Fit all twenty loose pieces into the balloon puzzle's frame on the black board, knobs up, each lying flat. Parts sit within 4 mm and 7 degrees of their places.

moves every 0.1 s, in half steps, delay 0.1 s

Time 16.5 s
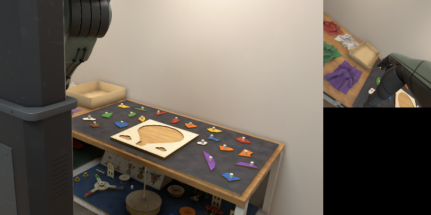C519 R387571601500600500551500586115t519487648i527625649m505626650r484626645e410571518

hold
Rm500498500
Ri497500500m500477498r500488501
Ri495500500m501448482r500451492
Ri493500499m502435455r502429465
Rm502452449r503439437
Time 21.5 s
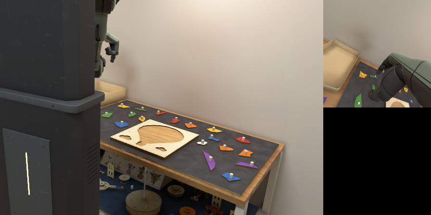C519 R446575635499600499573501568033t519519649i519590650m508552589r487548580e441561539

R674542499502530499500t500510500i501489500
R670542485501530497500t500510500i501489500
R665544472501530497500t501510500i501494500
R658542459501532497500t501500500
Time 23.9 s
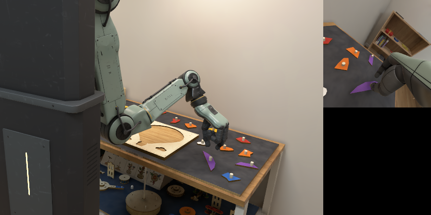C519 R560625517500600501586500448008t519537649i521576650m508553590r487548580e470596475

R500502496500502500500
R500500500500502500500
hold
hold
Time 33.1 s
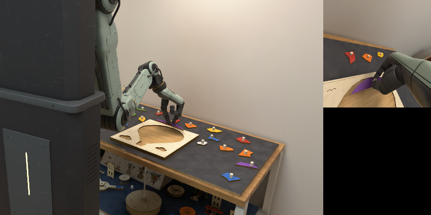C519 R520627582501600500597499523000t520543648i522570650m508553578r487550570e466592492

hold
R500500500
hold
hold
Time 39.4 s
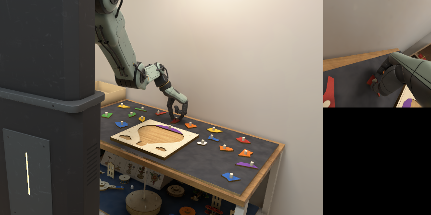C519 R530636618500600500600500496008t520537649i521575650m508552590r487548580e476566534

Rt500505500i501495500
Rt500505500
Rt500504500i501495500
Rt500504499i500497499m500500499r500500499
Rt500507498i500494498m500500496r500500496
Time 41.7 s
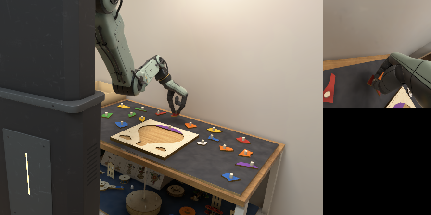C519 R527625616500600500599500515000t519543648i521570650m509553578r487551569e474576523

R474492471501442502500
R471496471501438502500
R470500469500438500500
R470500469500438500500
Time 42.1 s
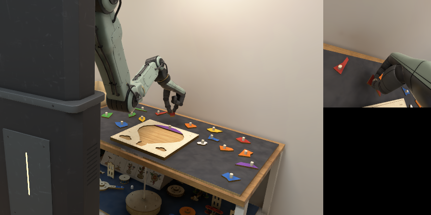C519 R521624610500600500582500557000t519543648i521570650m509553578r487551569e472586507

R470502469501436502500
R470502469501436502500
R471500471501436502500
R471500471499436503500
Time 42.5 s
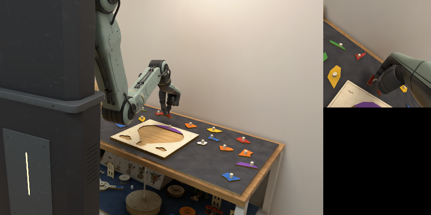C519 R514624603501600500546499589000t519543648i521570650m509553578r487551569e471590496

R470502469499436503500
R470502469499436503500
R470502469499436503500
R470500469499436503500
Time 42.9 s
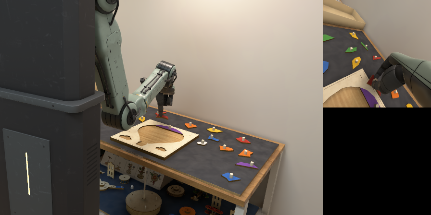C519 R507624596501600500499500600000t519543648i521570650m509553578r487551569e473591493

R470500469499436503500
R471502471498436501500
R472504473497438502500
R473504474498442504500
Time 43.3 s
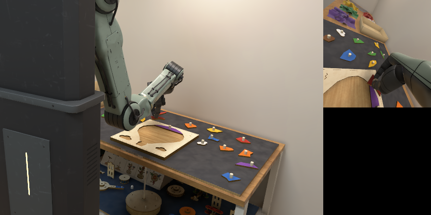C519 R501624589501600501452500588000t519543648i521570650m509553578r487551569e476590494

R477508477498452504500
R483510482498464501500
R490512492498480501500
R495516496498492501500
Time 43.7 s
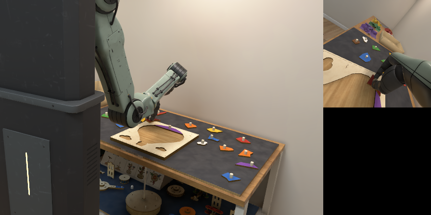C519 R496626584501600501426500568000t519543648i521570650m509553578r487551569e478589496

R499518498499496503500
R502516499500500504500
R502516499
R500518500
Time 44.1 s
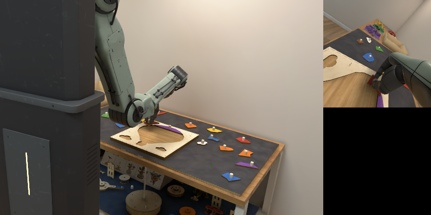C519 R496629584499600501425498566000t519543648i521570650m509553578r487551569e478589496

R500516500
R500514500
R498510504
R496504509
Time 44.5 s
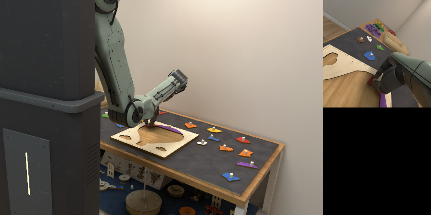C519 R496633584498600501425498566000t519543648i521570650m509553578r487551569e478589496

R498502508
R499504503
hold
hold
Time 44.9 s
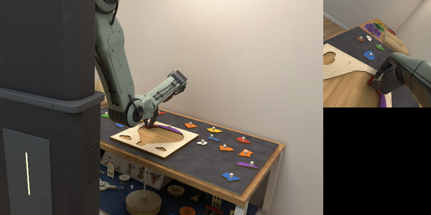C519 R495634585498600501425498566000t519543648i521570650m509553578r487551569e478589496

hold
R500500500
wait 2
Rt501503499i500497499
Rt500501500i500499500
Rt500499500i500501500
hold
Rt500499500i500501500
Rt500499500i500501500
Rt500496500i499504500
Rt500497500
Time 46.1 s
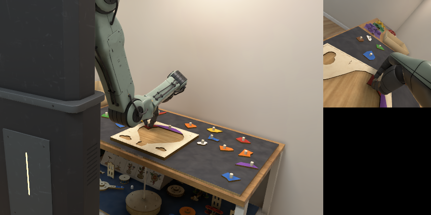C519 R495634585498600501425498566002t519541648i521572650m509553578r487551569e478589496

Rt500497500i499502500m500500502r500499503
Ri500501500m500498505r500499506
R500498500t501499500m500497506r500498507
R500490500t501499500m500498505r500499506
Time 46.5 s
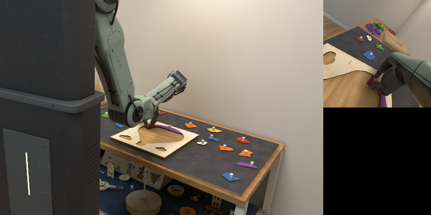C519 R495634585498600501425498566007t519538648i521575650m509552581r487549573e478589496

R500480500m500499504r500499505
R500472500
R497468507500502500500m499500503
R488468519500510500500m499501502
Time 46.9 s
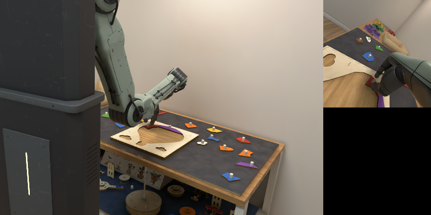C519 R496629586499600501425498567007t520537648i521575650m509550586r487548579e478589497

R478472537500522500500
R465484563498536501500m500501502
R454494583497546499500m500501502
R444500597499554498500
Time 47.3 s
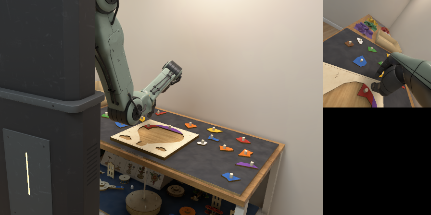C519 R489624596498600500441499581007t520537648i521575650m508551588r487548579e474588501

R440502603502558499500m500501501
R443508599503556498500
R448512589502550496500
R460514570503540498500
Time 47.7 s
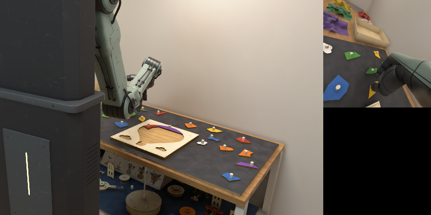C519 R477625617499600499479501598008t520537648i521575650m508552590r487548580e467585509

R473514549503528498500
R487512524502516499500
R493508509
hold
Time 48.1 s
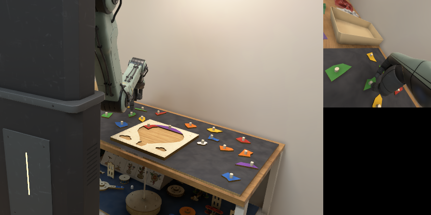C519 R471628626500600499497501600008t520537648i521575650m508552590r487548580e464584513

R500502500502500499500
hold
hold
hold
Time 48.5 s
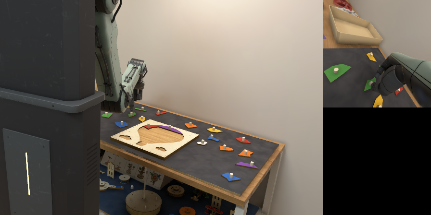C519 R471628627500600500497500600008t520537648i521575650m508552590r487548580e464584512

R500510500
R500520500
R500526500
R500528500
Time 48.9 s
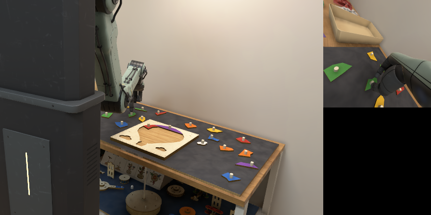C519 R471632627500600500497500600008t520537648i521575650m508552590r487548580e464584512

R500524500
R502516499
hold
R500502500
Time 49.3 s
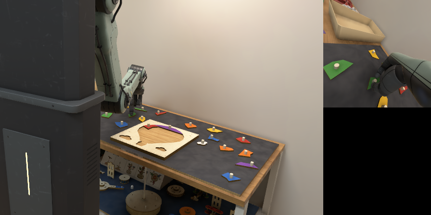C519 R471636627500600500497500600008t520537648i521575650m508552590r487548580e464584512

Rt500501500i500499500
Rt500504500i500496500
hold
Rt499504500i500496500
Rt500501500i500499500
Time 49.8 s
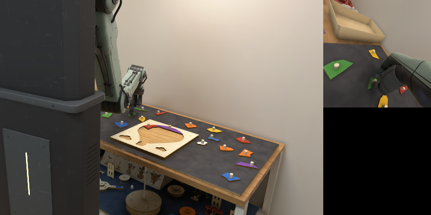C519 R471636627500600500497500600002t520541648i521571650m508552590r487548580e464584512

Rt500504499i501495499m500500497r500500498
Rt501506498i501494498m500499496r500500496
R500494500
R500484500m500500496r500500496
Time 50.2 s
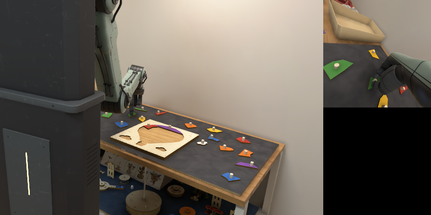C519 R471635627500600500497500600000t520543648i522569650m508552586r487548576e464584512

R500472500m500500496r500500497
R500466500m500500496r500500497
R500472500m500500496r500501497
R500482500
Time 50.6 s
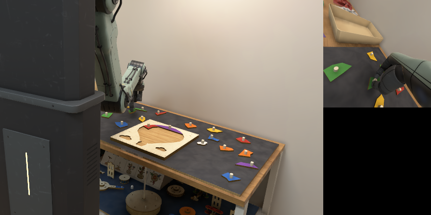C519 R471629627500600500497500600000t520543648i522570650m508552582r487549572e464584512

R500492500
Rm500501498r500501498
hold
hold
R504496495
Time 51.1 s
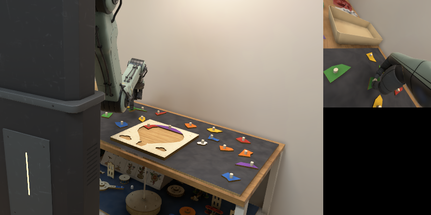C519 R471628627500600500497500600000t520543648i522570650m508553579r487550570e464584512

R512492488500498500500
R528488469500494500500
R546486449500490500500
R565486429500484500500
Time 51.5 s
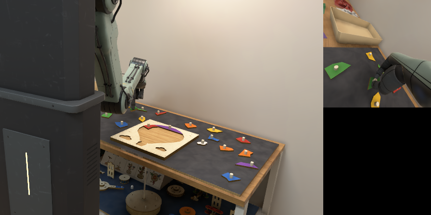C519 R476626622500600500494500600000t520543648i522570650m508553579r487550570e466586508

R577488414498482501500
R585494408498480501500
R587498404498480501500
R589500403498480501500
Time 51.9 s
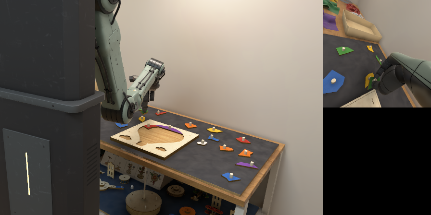C519 R493624603500600501480499598000t520543648i522570650m508553579r487550570e472590497

R589500403497480499500
R590502402497480499500
R589502403498480501500
R585504408497480499500
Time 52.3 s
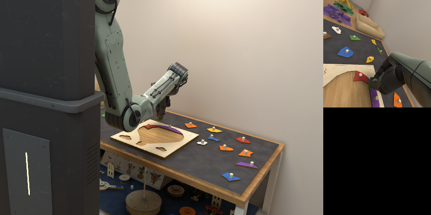C519 R513624582500600502465499594000t520543648i522570650m508553579r487550570e479591489

R579506413496482500500
R564508432496486500500
R547510451497488499500
R526514473
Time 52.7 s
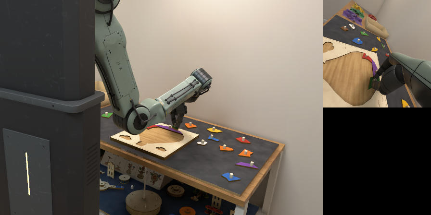C519 R529625566500600501454499589000t520543648i522570649m508553579r487550570e485590486

R509516488498498501500
R502516496501500502500
R502516499
R502518499501500502500
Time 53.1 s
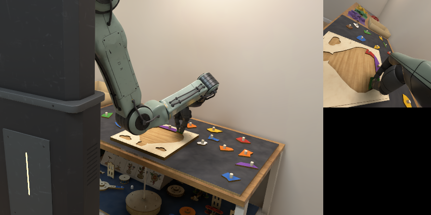C519 R531628563499600501452498588000t520543648i522570649m508553579r487550570e485590485

R500518500
R498516501
R500514500
R506508499
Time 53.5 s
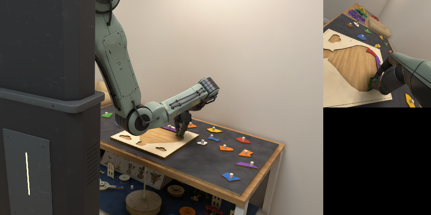C519 R531632563498600502452498588000t520543648i522570649m508553579r487550570e485591485

R509504499
R507502500
R501502502
R498502501
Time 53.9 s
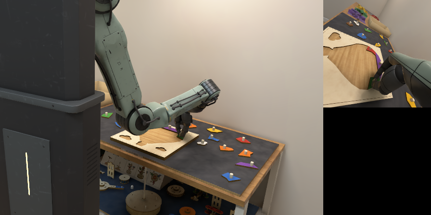C519 R533633563498600502452498588000t520543648i522570650m508553579r487550570e486590485

hold
hold
hold
hold
Rt500502500i500498500
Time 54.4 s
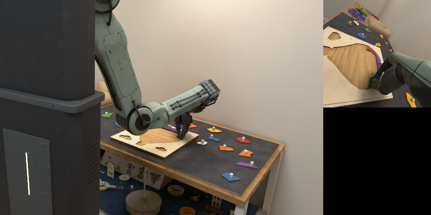C519 R532633563498600502452498588001t520541648i522571650m508553579r487550570e486590485

Rt501500500i500499500
Rt500499500i500501500
hold
Rt500499500i500501500
Rt500499500i500502500
Rt500498500
hold
Rt500498500i499502500m500500502r500499504
Rt500498500i499503500m500501505r500499506
R500496500m500500505r500499507
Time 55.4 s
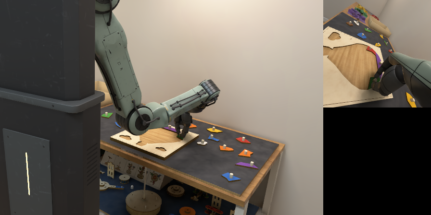C519 R532634563498600502452498588006t519539648i521574650m508553581r487549573e486590485

R500488500t500498500r500499506
R500478500m500500503
R502470499
R509468499500506500500m500500503r500500501
